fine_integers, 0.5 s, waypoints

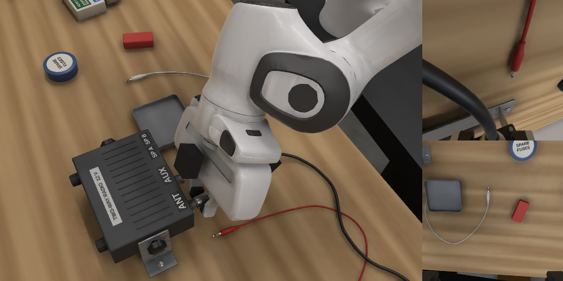R 608 -322 288, 9 9 -99, 9 -99 -9, 80. L 600 25 57, 42 35 -84, -7 93 35, 27. Camera 714 293 619, -24 -52 -82, -92 38 3
60801,-32162,28753,-30443,-1325,-1496,8000,60019,2474,5673,89,26553,5007,2702

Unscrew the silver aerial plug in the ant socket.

60795,-32183,28747,-30446,-1325,-1511,8000,59941,2198,5744,1388,25319,10374,2
